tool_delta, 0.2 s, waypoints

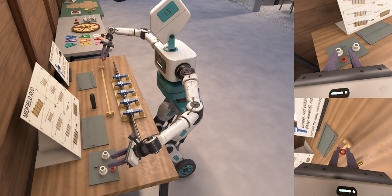R -410 890 1851, -33 83 -45, 57 55 60, 27. L -193 920 734, -81 57 13, 16 -1 99, 44. Base. Camera 994, -1 59 81, 100 2 0

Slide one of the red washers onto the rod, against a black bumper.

R502535489500492516473 L488497508501500501500 B500500500
